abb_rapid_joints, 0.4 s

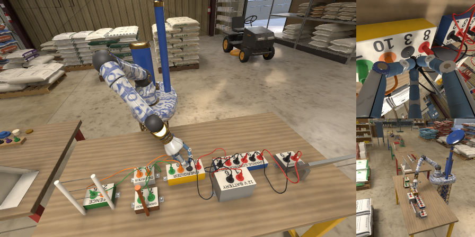R joints 29 52 47 110 -21 11 -43, 561 183 99, 27 51 -82, 39 72 58, 8, tips 0 -9 143, 12 4 145, -13 4 145. Torso joints 577. Base. Camera 1035 107 714, -80 8 -60, 14 99 -6
MoveAbsJ [28.7,52.4,46.7,109.9,-21.1,11.5,-43.2], vmax, fine, tool0;
g_MoveTo 7.6;
Set_thumb [0.0,-9.4,143.4];
Set_index [12.1,3.6,145.3];
Set_middle [-12.8,4.0,145.3];
Set_torso [577.2];
Set_base [0.0,0.0,0.0];

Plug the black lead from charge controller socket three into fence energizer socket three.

MoveAbsJ [28.1,53.5,45.8,109.8,-21.5,10.3,-43.5], vmax, fine, tool0;
g_MoveTo 0.0;
Set_thumb [0.0,-8.4,142.9];
Set_index [1.9,1.2,140.4];
Set_middle [-2.6,2.3,141.0];
Set_base [0.0,-0.2,0.0];
